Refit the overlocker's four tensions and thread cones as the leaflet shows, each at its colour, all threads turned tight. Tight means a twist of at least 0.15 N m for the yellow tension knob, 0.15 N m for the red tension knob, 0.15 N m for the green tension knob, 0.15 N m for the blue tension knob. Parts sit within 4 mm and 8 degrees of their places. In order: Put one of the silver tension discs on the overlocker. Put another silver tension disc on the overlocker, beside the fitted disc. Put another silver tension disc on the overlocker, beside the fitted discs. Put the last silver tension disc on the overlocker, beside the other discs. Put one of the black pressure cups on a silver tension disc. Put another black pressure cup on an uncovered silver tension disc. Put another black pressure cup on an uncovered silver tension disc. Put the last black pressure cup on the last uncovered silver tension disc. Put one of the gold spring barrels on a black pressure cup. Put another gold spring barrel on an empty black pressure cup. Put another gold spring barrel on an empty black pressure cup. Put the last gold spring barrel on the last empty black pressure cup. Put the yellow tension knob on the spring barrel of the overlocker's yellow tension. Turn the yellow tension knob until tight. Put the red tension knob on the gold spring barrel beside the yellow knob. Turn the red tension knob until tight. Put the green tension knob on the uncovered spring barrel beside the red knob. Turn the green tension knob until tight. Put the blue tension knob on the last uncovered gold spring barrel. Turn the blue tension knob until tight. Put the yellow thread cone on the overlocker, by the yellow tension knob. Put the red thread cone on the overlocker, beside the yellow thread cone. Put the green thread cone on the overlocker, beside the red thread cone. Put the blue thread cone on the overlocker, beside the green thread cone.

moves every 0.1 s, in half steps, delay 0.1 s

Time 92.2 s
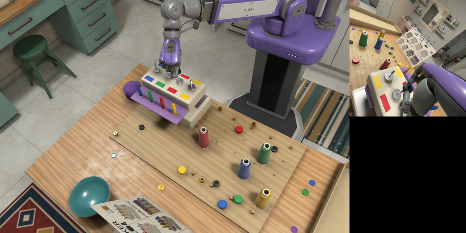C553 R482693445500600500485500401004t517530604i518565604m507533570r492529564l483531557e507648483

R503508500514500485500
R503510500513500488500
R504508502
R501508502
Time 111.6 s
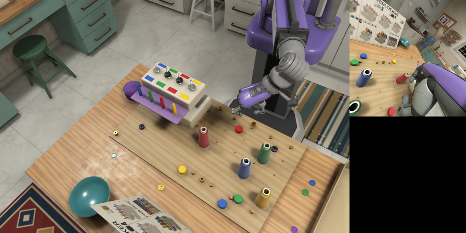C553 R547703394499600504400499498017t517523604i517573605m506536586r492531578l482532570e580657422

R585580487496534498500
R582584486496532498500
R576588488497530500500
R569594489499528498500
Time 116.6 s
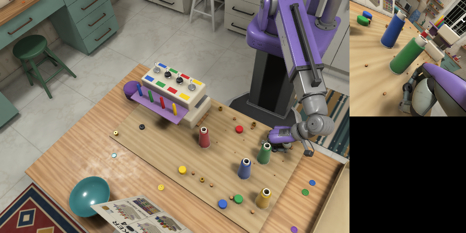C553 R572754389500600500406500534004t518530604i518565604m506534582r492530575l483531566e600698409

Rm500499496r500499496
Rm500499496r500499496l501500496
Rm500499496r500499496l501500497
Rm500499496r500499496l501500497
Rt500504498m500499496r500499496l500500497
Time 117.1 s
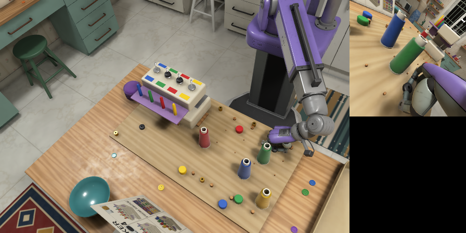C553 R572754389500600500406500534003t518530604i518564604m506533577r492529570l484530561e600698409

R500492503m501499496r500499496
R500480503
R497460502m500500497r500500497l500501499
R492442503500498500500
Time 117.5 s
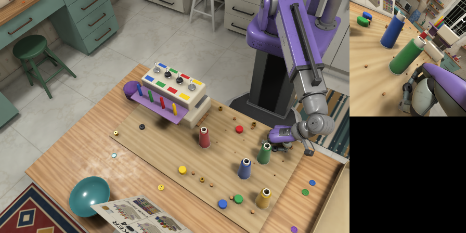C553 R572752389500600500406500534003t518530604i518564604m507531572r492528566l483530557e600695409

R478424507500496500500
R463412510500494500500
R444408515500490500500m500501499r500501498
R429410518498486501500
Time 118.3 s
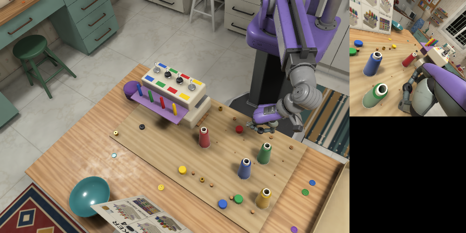C553 R551720394501600500402501521003t518530604i518565604m507533570r492529564l483531556e581668419

R399438525500480503500
R399440528500478503500
R397444529500478503500
R397446532498478501500
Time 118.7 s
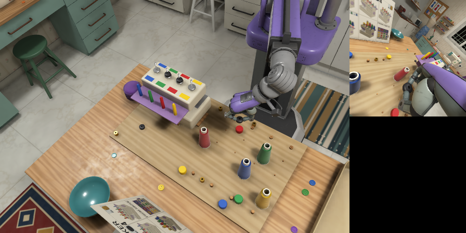C553 R531708399501600500400501507003t518530604i518565604m507533570r492529564l483531556e565659427

R396450535498476501500
R396452538500474503500
R395456543500474503500
R397460549500472503500
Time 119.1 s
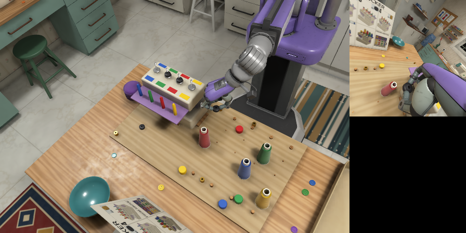C553 R513699405501600500400501492003t518530604i518565604m507533570r492529564l483531556e552653434

R400466560498470501500
R405470566498470501500
R409474575500470503500
R415476583500470503500
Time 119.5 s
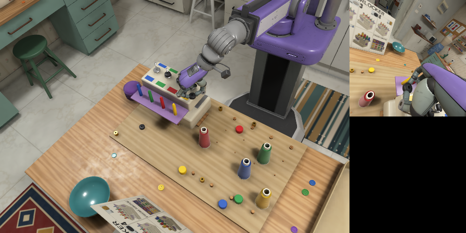C553 R491691418501600500405501469003t518531604i518565604m507533570r492529564l483531556e531646451

R423480590501470502500
R429484595500470500500
R431488599500472503500
R435490601500472503500
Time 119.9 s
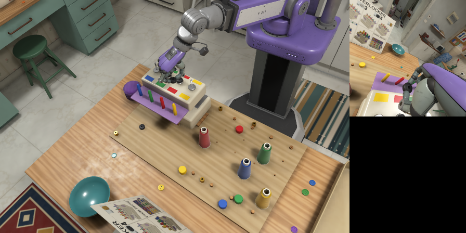C553 R475687436500600500413500450003t518531604i518565604m507533570r492529564l483531556e517644470

R439494603501472502500
R444498602500474500500
R451508591500478500500
R462516576501482502500
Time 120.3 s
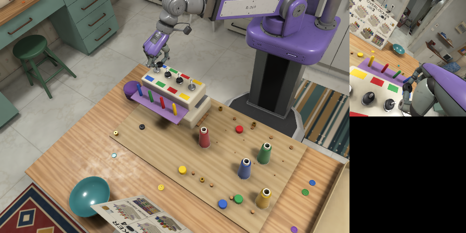C553 R463686456500600499424499435003t518531604i518565604m507533570r492529564l483531556e504644488

R477522550503488500500
R491526524503494500500
R500524507
R502514503500500500500
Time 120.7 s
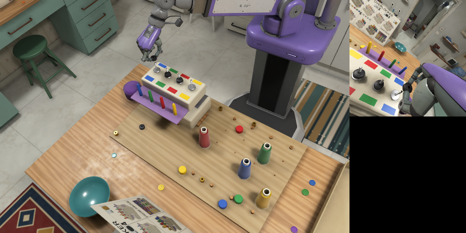C553 R459691464500600500429500429003t518531604i518565604m507533570r492529564l483531556e501647494

R503506500
R503502500
hold
hold
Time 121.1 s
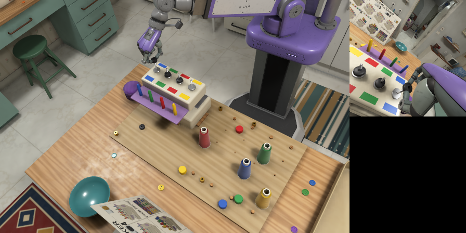C553 R459693464500600500429500429003t518531604i518565604m507533570r492529564l483531556e501648494

hold
hold
hold
R504500499t499504498
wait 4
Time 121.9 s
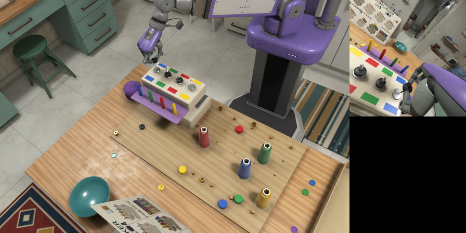C553 R459693464500600500429500429003t517531604i518565604m507533570r492529564l483531556e501648494

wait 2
R502506503
R502512503
R502512503
R503510500
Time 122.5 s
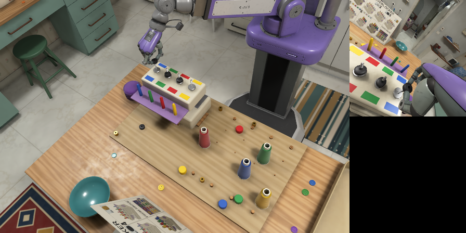C553 R459695464500600500429500429003t517531604i518565604m507533570r492529564l483531556e501650494

R503508500
R503506500
R501504502
hold
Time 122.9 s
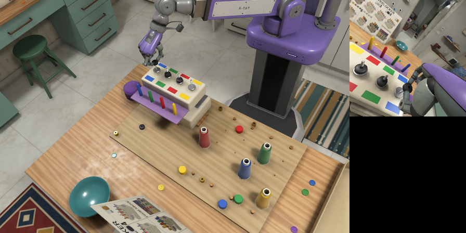C553 R459696464500600500429500429003t517531604i518565604m507533570r492529564l483531556e501651494

hold
hold
R504512502
R504528502
R501536502
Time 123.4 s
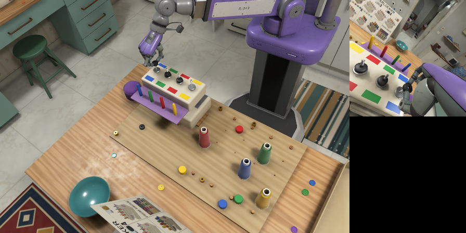C553 R459699464500600500429500429003t517531604i518565604m507533570r492529564l483531556e501653494

R501534502
R503524500
R503514500t500503499i501496499
Rt500501500i500499500
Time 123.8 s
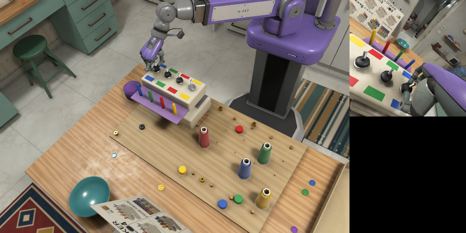C553 R459704464500600500429500429003t517531604i518565605m507533570r492529564l483531556e501657494

Rt500499500i500501500r500500501
Rr500500501
Rt500499500r500500499
Rt500498500i500501500r500500499
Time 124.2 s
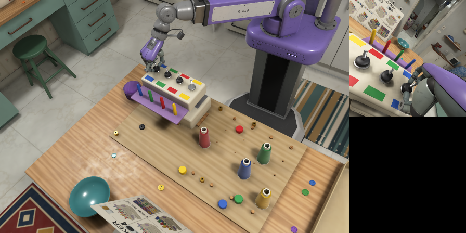C553 R459704464500600500429500429005t517529604i518566605m507533570r492529565l483531557e501657494

Rt500496500i500503500
Rt500494500i499506500m500500505r500500503l500499504
Rt499496500i499504500m500501511r499501507l500500504
Rm500501511r499501506l499500507
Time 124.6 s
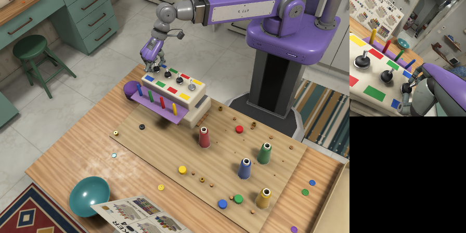C553 R459704464500600500429500429013t517524604i517571605m507533574r492529568l483531559e501657494

Rm500503510l500500505
Rm500503507r500501503l500500506
Rr500501503l500500505
Rm499501503r500501503l500501505
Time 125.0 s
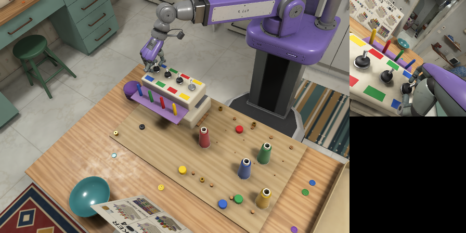C553 R459704464500600500429500429014t517524604i517571605m507536585r492530573l482531565e501657494

Rr499501503
Rr499501503
R502494503l500501502
R504484502l500501502
R503466500r500500501l500501502
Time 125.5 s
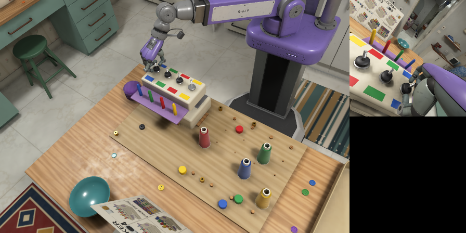C553 R459703464500600500429500429015t517524604i517571605m506536586r491532578l482532569e501656494

R503446500
R501432502
R501426502
R501434502
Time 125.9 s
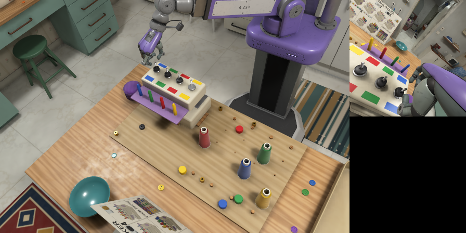C553 R459691464500600500429500429015t517524604i517571605m506536586r491532579l482532570e501646494

R503452500
R504472502
hold
hold
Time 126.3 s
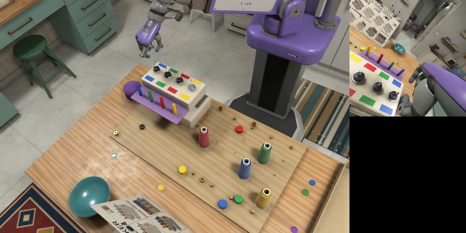C553 R459684464500600500429500429015t517524604i517571605m506536586r491532579l482532570e501641494

R501500502
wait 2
B499496503
B496490508
B493483515
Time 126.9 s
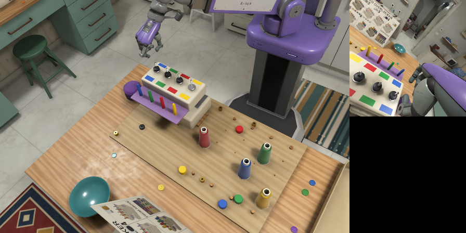C553 R459684464500600500430500429015t517524604i517571605m506536586r491532579l482532570e500641494

B491475521
B489468527
B486461532
B484456536
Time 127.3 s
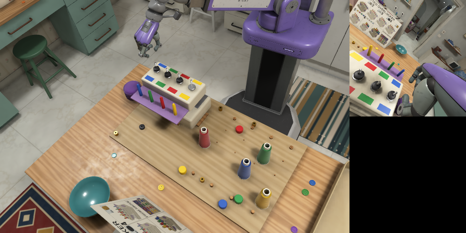C553 R457684464500600500435500424015t517524604i517571605m506536586r491532579l482532570e494641497

B483452540
B481447545
B480443547
B479440550
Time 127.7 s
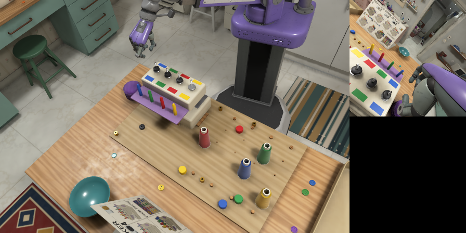C553 R453684465500600500444500417015t517524604i517571605m506536586r491532579l482532570e485641502

B478438552
B478437553
B478437552
B478437552
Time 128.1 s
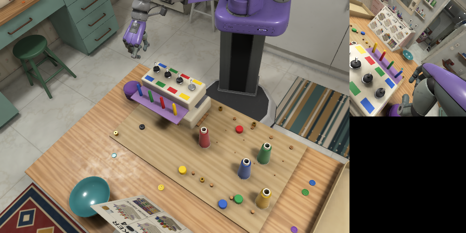C553 R447684465500600500458500409015t517524604i517571605m506536586r491532579l482532570e473641506

B478438551
B479440550
B480444547
B481446545
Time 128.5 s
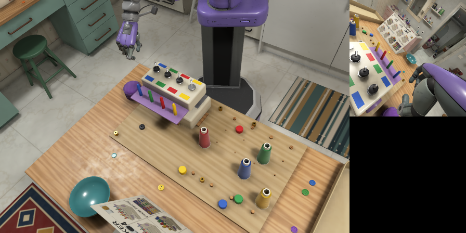C553 R442684465500600500470500404015t517524604i517571605m506536586r491532579l482532570e464641508

B483451541
B484456537
B486462532
B488467528
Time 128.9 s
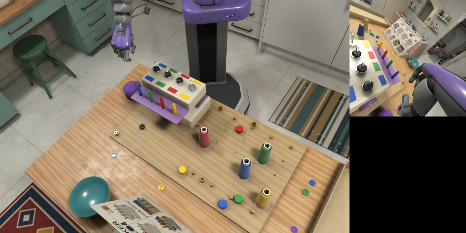C553 R437684463500600500484500401015t517524604i517571605m506536586r491532579l482532570e452641509

B490474522
B492481516
B495488510
hold
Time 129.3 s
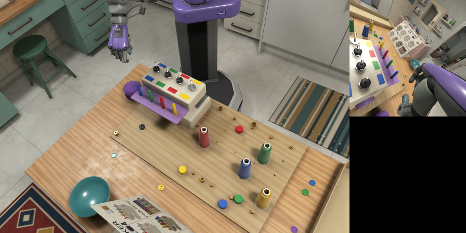C553 R435684462500600500489500401015t517524604i517571605m506536586r491532579l482532570e449641509

hold
hold
hold
hold
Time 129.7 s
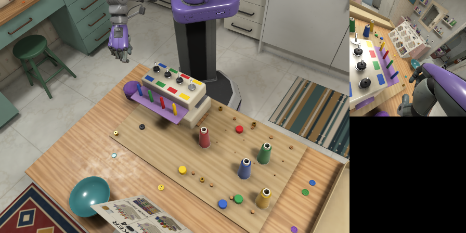C553 R435684462500600500490500400015t517524604i517571605m506536586r491532579l482532570e448641509

R500492497500498500500t501499500i500502500
R498488491499494498500
R497496480499486496500t500499500
R494514469501480494500
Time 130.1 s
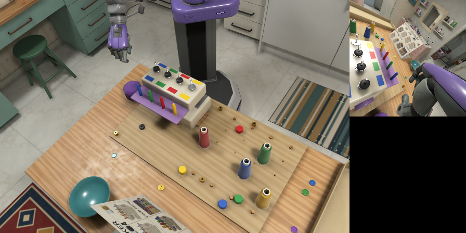C553 R435683460501600500495500400016t517523604i517573605m506536586r491532579l482532570e446640507

R492532456500474493500
R489546446501468492500
R488560434500464490500
R488568424500462490500
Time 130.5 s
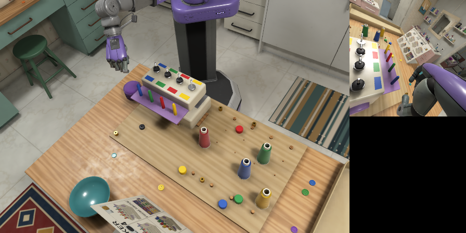C553 R433692449506600501516500401017t517523604i517573605m506536586r491532579l482532570e436647495

R489574418501464492500
R491576417501464492500
R495580424502464493500
R497580432502462493500
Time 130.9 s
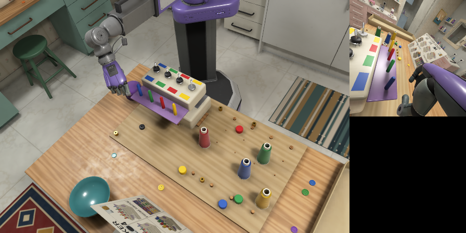C553 R431707433511599505540500409017t517523604i517573605m506536586r491532579l482532570e425660475

R501582444504462492500
R503584458504462492500
R505568474504472495500
R504536489500484497500
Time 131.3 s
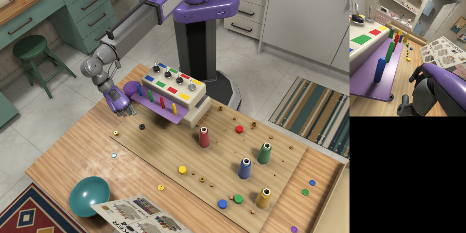C553 R432724424514598512562500421017t517523604i517573605m506536586r491532579l482532570e418674459

hold
hold
hold
hold
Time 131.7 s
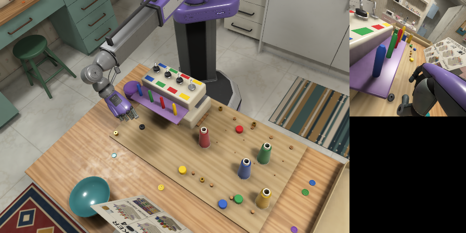C553 R432725424514598512564500423017t517523604i517573605m506536586r491532579l482532570e418676458

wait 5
R502500499
R504506499
R507530500500498500500
R509554498502494499500
R509570498503492498500
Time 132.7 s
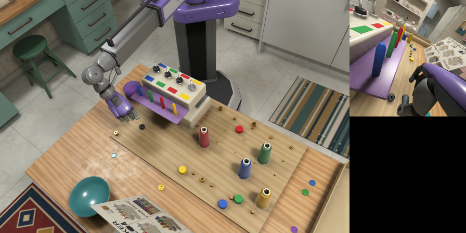C553 R433729423514598512564500423017t517523604i517573605m506536586r491532579l482532570e419681457

R507570500503490498500
R505556504
R505538504
R504522505
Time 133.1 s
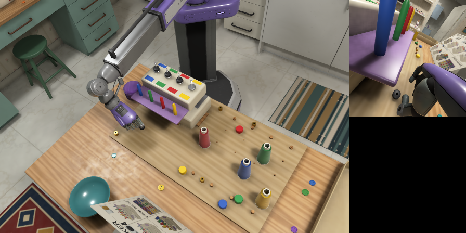C553 R434742423515598514568500427017t517523604i517573605m506536586r491532579l482532570e419691455

R502510503
hold
hold
hold
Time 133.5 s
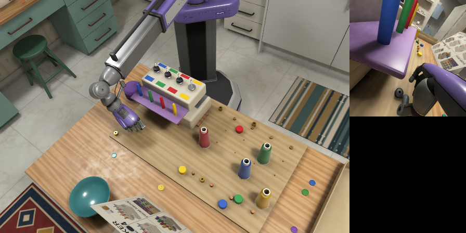C553 R434744423515598514568500427017t517523604i517573605m506536586r491532579l482532570e419692455

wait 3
R505516506
R507534510499498498500
R507544510
R506538508500500500500
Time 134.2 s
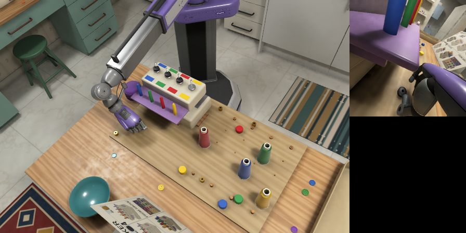C553 R435750424515598514569500427017t517523604i517573605m506536586r491532579l482532570e419698456

R505528506
R504516505
R501508502
R501504502
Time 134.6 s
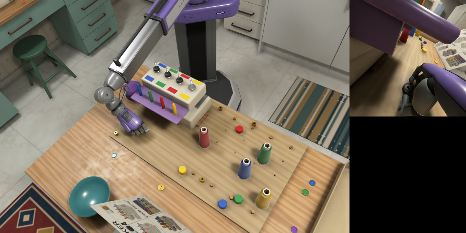C553 R436754425515598514569500427017t517523604i517573605m506536586r491532579l482532570e420701457

hold
Rt501502500i500499501
Rt501505500i500496501
hold
Ri500495500
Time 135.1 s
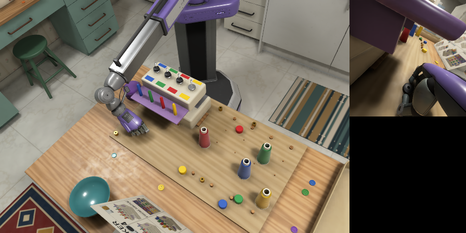C553 R436754425515598514568500427013t517525604i517572605m506536586r491532579l482532570e420701457

Rt500502500i501495500
Ri501495499
Rt500502500i501495499
Rt500502500i500495499
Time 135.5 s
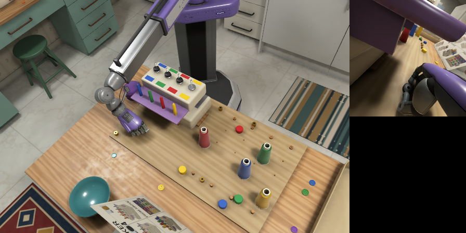C553 R436754425515598514569500427009t518528604i518568605m506536586r491532579l482532570e420702457

Rt500502500i500495500
Ri500498500
Rt500500499i500498499r500499498
Rt500503498i501496498m501499496r501499496l501499497
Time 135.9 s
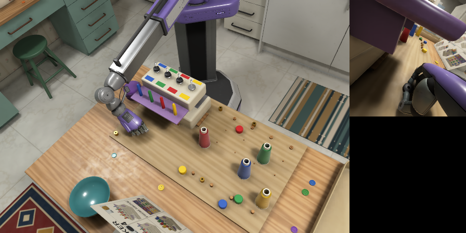C553 R436754425515598514568500427006t518529604i518565605m506536586r491532578l482532570e420702457

Rm501498496l502499496
Rt501505498i501495498m501498496r500499496
Ri501495498m500498496r500499496l502500496
Rm500498496r500499496l501500496
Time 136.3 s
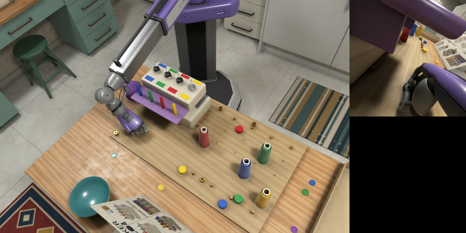C553 R436755425515598514568500427004t518530604i518564604m507534582r492530574l483531566e420702457

Rt500503499i500496499m500499496r500499496
Rt500502499i500497499m500499496r500499496l500500497
R501492502m500500498r500499496l500500499
R501482502m500501499r500500497l500500501
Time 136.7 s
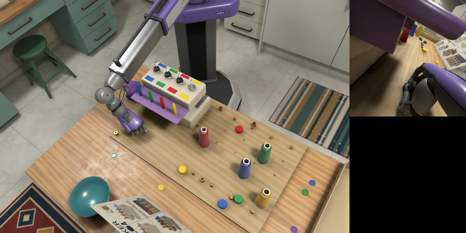C553 R436754425515598514568500427003t518530604i518565605m507532577r492529570l483531561e420701457

R500464500r500500499
R500446497500502500500
R502426489500508500500
R506408478500514500500
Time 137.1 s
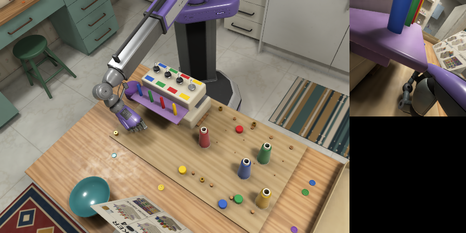C553 R436745424515598514567500426004t518530604i518565605m507533577r492529570l483531562e421693456

R510398470500520500500t499501499m500500501
R516392465500526500500
R524392465500528500500
R534390469499528498500t500502499i501496499
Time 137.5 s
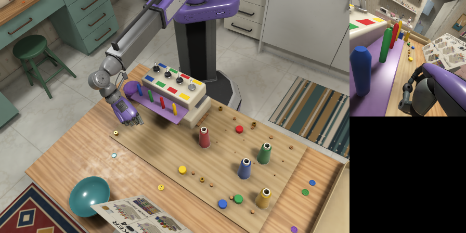C553 R439724417517598512554501416004t518530604i518565605m507533577r492529570l483531562e425675454

R546394478499526498500t500503498i501495498m500500499r500500498l501500500
R560400493499522498500m500500497r500500497l501500499
R572410506500518500500t500504498m500499496r500500496l501500498
R583418521500514500500i501494497m500499496r500499496l501500497
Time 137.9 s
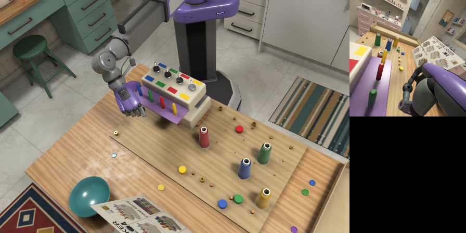C553 R450704414519598509540500408003t518530604i518564605m507533575r492529569l483531561e437658456

R590430533500512500500m500499496r500500496
R594440542499512498500r500500496l500500498
R596450548499512498500
R598460554500514500500
